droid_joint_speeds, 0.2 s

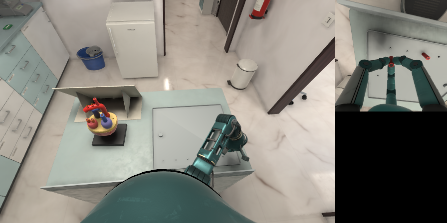R joints 39 22 79 -38 -87 -111, 389 -332 952, 1 0 -100, 35 94 0, 7, tips 0 -12 152, 11 6 151, -10 6 152. Torso joints 837. Base. Head -5 54. Camera 102 -7 1721, 58 -5 -81, -9 -100 0

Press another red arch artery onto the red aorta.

[-0.24, 0.13, 0.42, 0.01, -0.40, -0.37, 0.98, 0.000, 0.000, 0.000, 0.000, 0.000, 0.000, 0.000, 0.000, 0.000, 0.000, 0.000, 0.000, 0.00, 0.00, 0.00]
